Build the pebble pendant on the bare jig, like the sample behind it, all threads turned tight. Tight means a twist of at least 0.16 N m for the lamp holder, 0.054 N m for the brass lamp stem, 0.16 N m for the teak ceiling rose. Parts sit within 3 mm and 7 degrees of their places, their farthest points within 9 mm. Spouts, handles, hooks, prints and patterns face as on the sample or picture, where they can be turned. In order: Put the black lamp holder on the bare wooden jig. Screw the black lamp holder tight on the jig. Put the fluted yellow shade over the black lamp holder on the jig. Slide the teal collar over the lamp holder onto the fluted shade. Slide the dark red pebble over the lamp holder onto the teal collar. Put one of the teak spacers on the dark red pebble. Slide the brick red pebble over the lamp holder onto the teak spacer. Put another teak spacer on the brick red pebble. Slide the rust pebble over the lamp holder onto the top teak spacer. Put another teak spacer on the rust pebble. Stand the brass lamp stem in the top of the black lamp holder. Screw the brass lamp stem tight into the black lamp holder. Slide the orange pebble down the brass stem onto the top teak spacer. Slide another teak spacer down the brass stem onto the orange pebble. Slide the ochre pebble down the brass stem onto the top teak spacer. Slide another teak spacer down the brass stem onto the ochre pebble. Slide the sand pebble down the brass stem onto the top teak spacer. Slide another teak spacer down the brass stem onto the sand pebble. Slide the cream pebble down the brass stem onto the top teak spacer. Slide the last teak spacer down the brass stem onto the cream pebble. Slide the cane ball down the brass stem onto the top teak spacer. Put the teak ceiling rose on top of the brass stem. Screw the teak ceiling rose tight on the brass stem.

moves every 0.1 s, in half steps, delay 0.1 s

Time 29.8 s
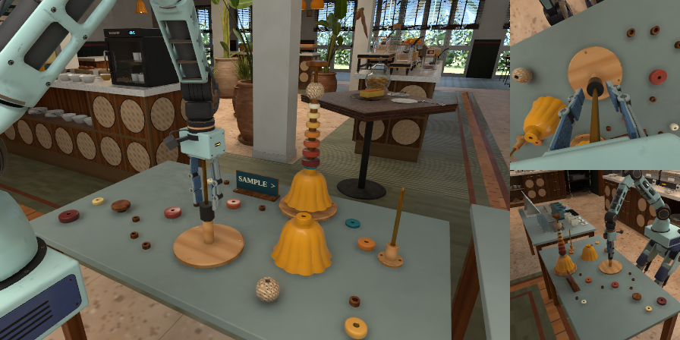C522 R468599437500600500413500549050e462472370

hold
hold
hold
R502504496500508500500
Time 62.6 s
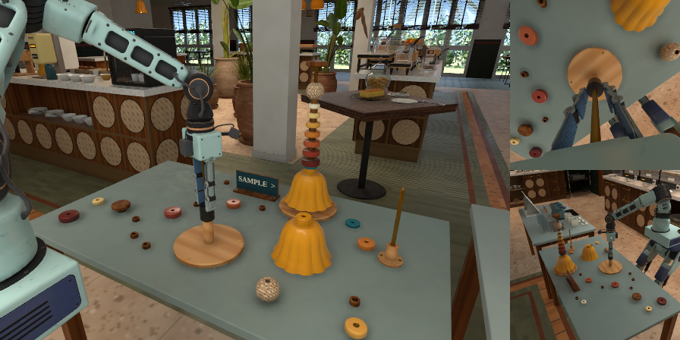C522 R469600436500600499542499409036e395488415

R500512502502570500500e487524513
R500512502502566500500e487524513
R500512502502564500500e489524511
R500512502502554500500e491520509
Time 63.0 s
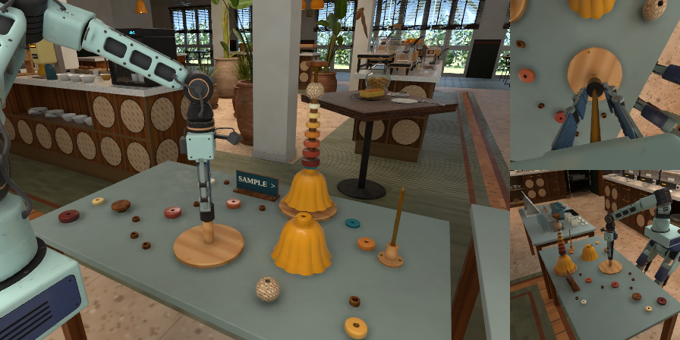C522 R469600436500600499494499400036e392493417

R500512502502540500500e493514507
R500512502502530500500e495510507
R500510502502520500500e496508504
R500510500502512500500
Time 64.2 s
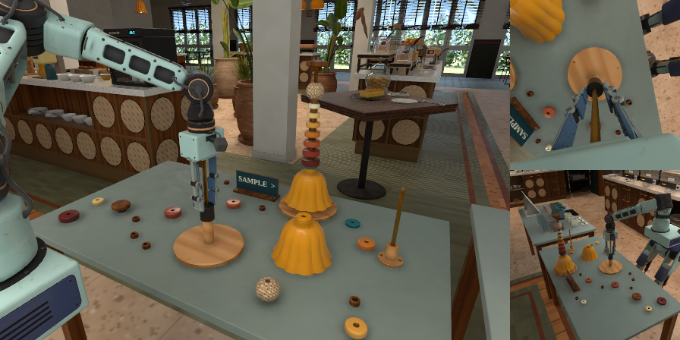C522 R469600436499600499428499430036e389499420

R500512500502592500500e487528510
R498512500500582498500e489528509
R498512500500570498500e489522507
R498512500500564498500e489520505
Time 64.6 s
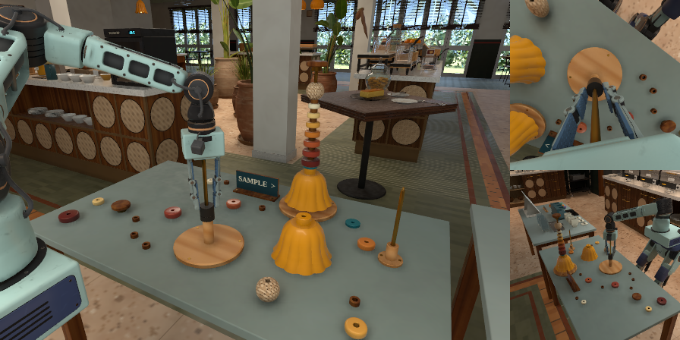C522 R469600436499600499402499483036e387504422

R498512500500564498500e489526507
R498512500500554498500e489522505
R498512500500542498500e494518505
R498512500500528498500e492514503
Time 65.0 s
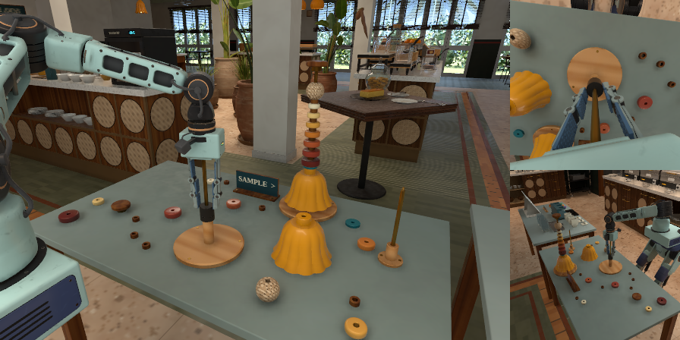C522 R469600436499600500402499521036e386507422

R498512500500520498500e492512503
R498512500500512498500
R498512500500508498500
hold
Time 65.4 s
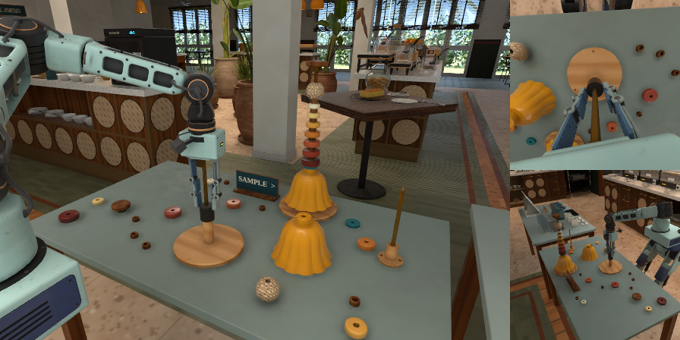C522 R469600436499600500405500530036e386507423

hold
R500500500500500500500
hold
hold
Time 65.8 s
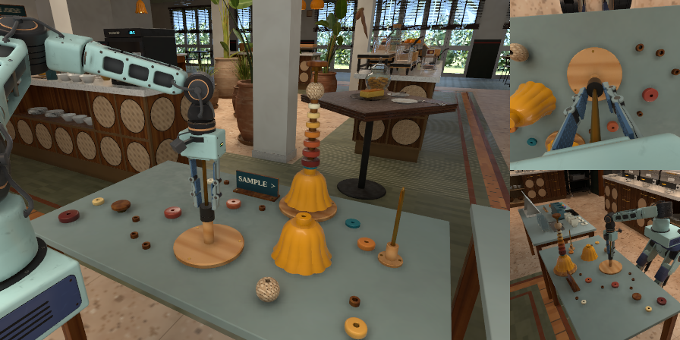C522 R469600436499600500405499530036e386507423

hold
R500500500500500500500
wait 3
R500500500500500500510
R500500500500500500508
hold
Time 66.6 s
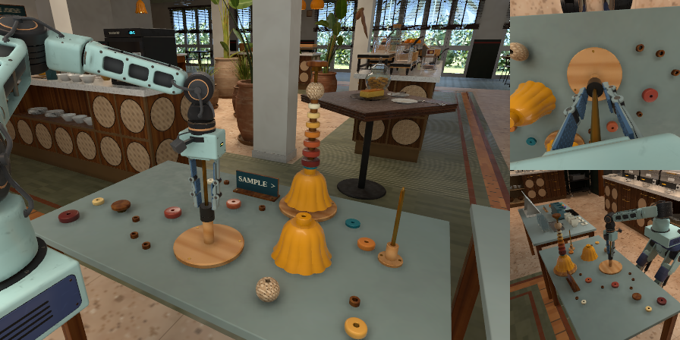C522 R469600436499600499404499529042e386507423

hold
R500500502502502500508
R500504502502486500500
R498508502502456498500
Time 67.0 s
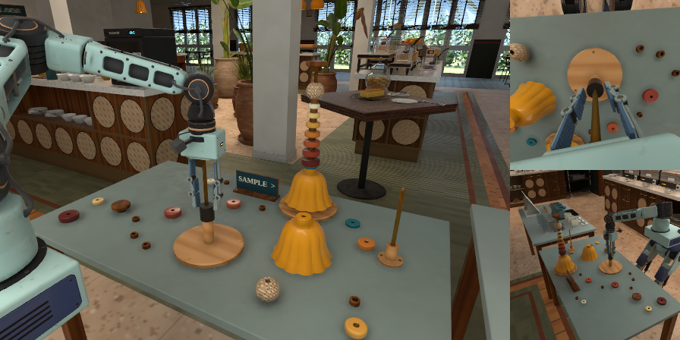C522 R469600436499600499403500525051e386507423

R498510502502426500500e501484494
R496510502502402500500e507482493
R498510500502392500500e507476491
R498510500502388500500e511474491
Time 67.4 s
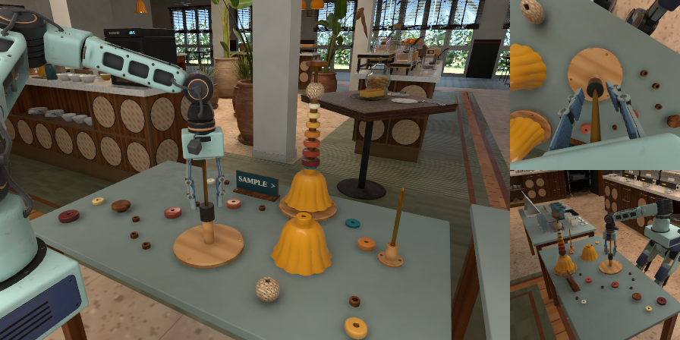C522 R469600436499600499408499460052e388502421

R498510500502388500500
R498510500502388500500
R498510502502386500500e517466486
R500510500502390500500e517470486
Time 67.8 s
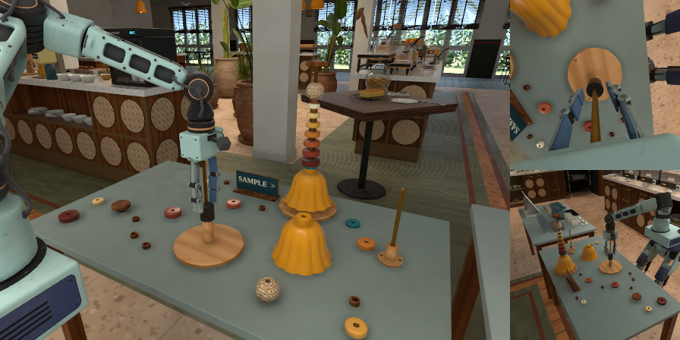C522 R469600436500600498469499405052e391495418

R500510502502390500500e521470486
R500510500502388500500e522468483
R500510502502386502500e526466483
R500510500500386502500e530468482
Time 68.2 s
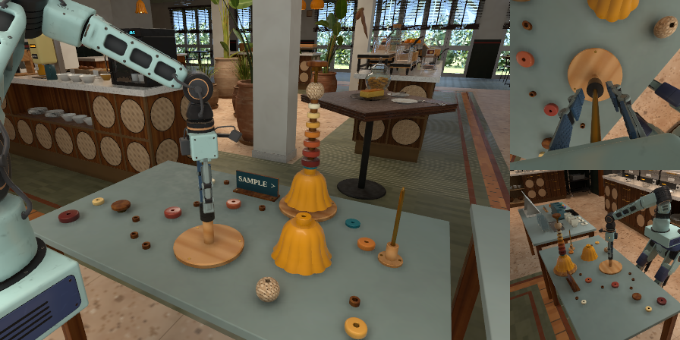C522 R469600436500600499549499413052e395488414

R500510502502388500500e530468481
R500510502500390502500e532470480
R500510500500388502500e536470482
R500510502500388500500e536472480
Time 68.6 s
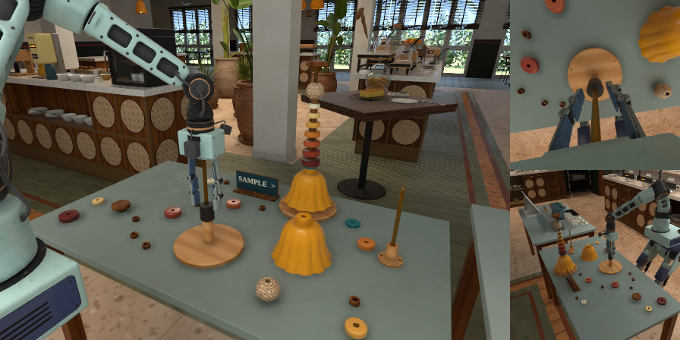C522 R469600436500600500597500477052e401480410

R500510502500386500500e536474480
R500510502500390502500e536478482
R500510500498390500500e536480482
R500510500498388500500e536482482
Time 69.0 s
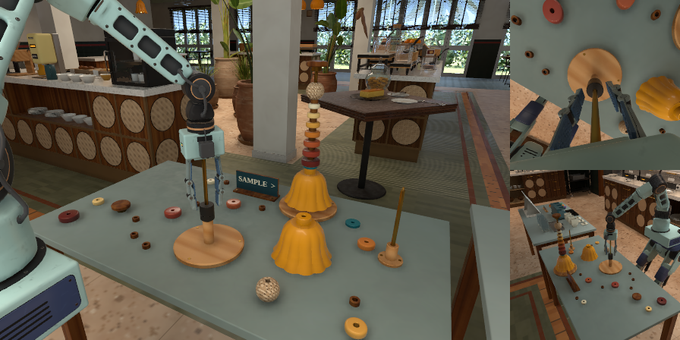C522 R469600436501600500582500557052e408474404

R498510502498398502500e532486484
R500510502500416500475e527490487
R500510502500442500500
hold
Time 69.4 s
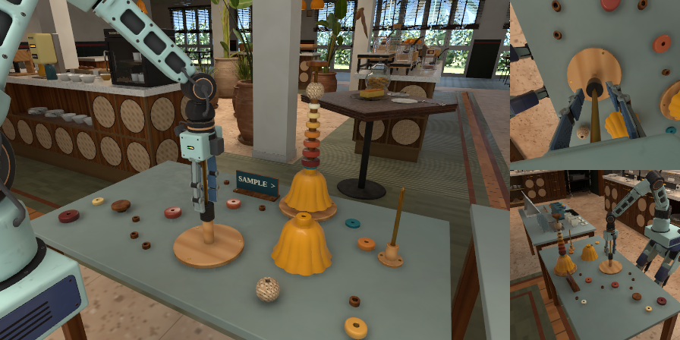C522 R469600436500600500533500594046e414471401

hold
R498510502500500500500
hold
hold
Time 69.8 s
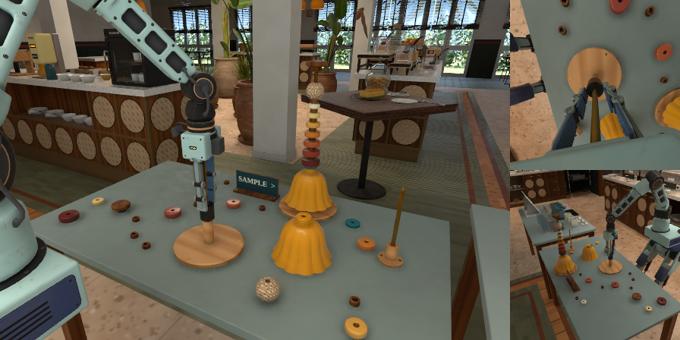C522 R469600436500600500531500595036e414471400

R498510502500516500500
R498510502500540500500
R498510502500566500500
R498510502500584502500e475522525
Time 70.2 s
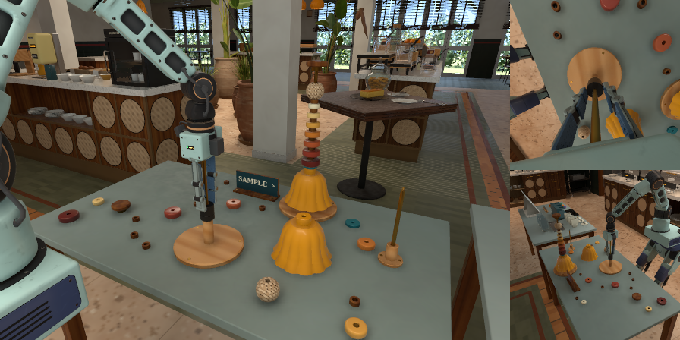C522 R469600436500600500555500584036e412472402

R498510502500590502500e471526527
R498510502500594502500e473526525
R498510502500588502500e478524523
R498510502500576502500e482522520
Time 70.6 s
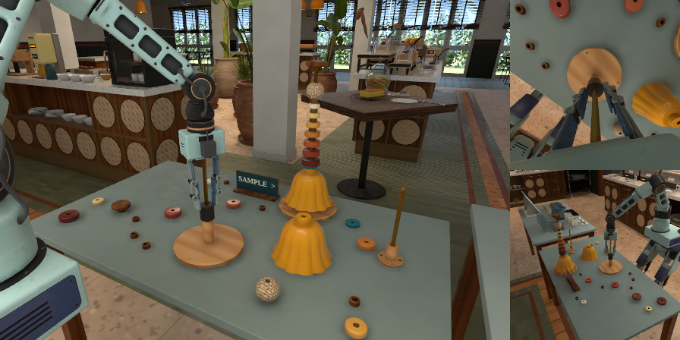C522 R469600436500600499594500535036e406476406

R498510502500568502500e484520518
R498510502500566502500e486520518
R500510504500558502500e488520517
R500510504502546502500e491516513
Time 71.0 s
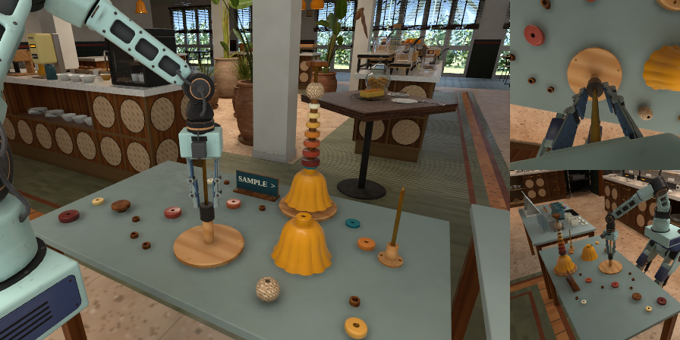C522 R469600436500600499599500489036e402480409

R500510502502534502500
R500510502502524502500
R500510504502516502500
R500510504502510502500
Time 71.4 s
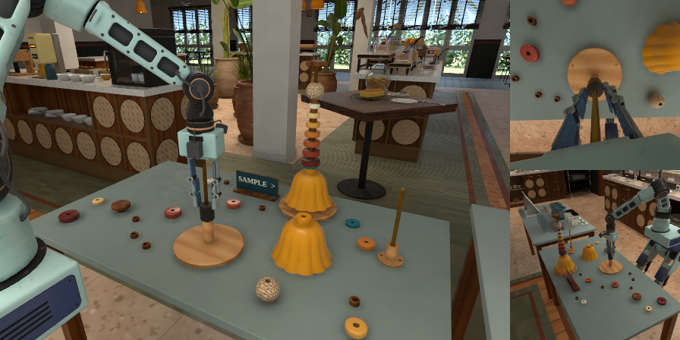C522 R469600436500600499596499472036e401481410

R500510504502506502500
hold
hold
R500510502502526502500
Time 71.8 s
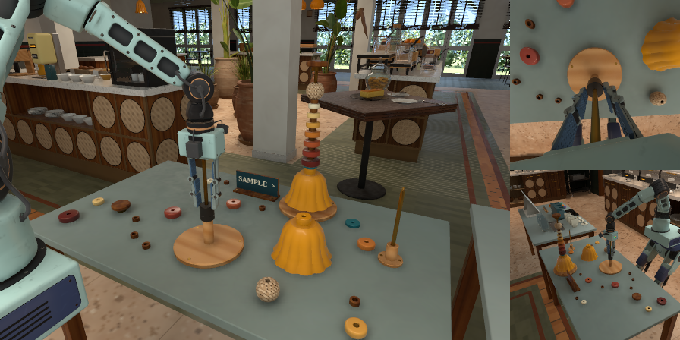C522 R469600436500600499595499470036e400481410

R500510502502554502500
R500512502502576502500e484526518
R500512502502588502500e478532523
R500512502502592502500e480532520
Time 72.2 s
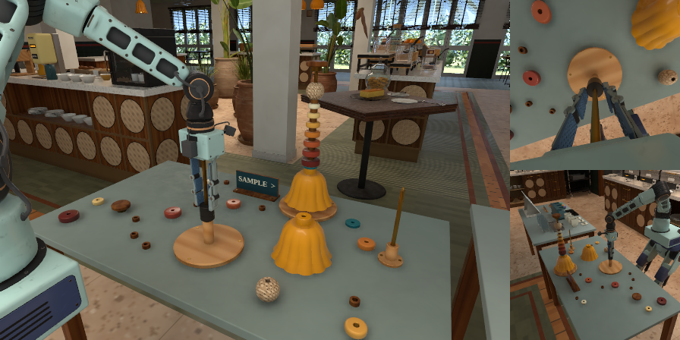C522 R469600436500600499569499428036e397486413

R500512502502590502500e482530518
R500512502502582500500
R500512502502570500500
R500512502502566500500
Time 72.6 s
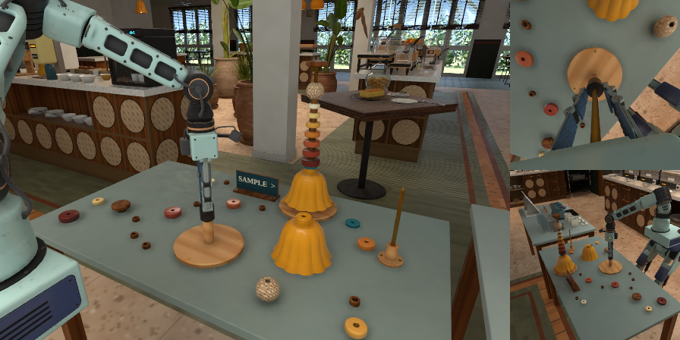C522 R469600436500600499517499402036e393491416

R500512502502564500500e487524512
R500512502502554500500e489522511
R500512502502540500500e493516509
R500512502502528500500e494510505
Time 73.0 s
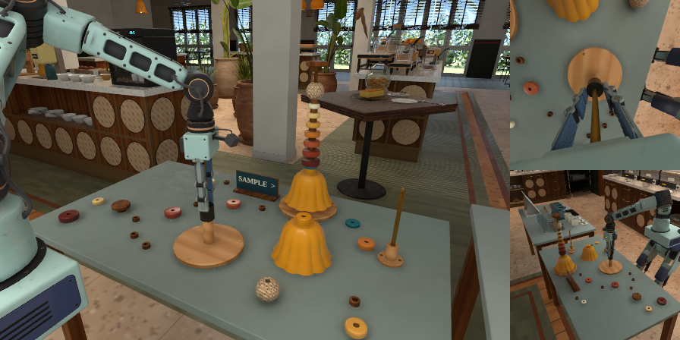C522 R469600436500600499480499402036e391494418

R500510502502520500500e496510504
R500510502502514500500
R500510500502508500500
hold
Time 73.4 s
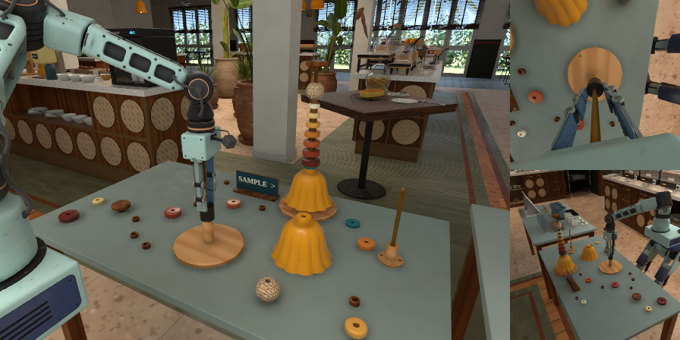C522 R469600436500600499470499405036e391495418

hold
R500512502502528500500
R500512502502554500500
R500512500502574500500e487524510
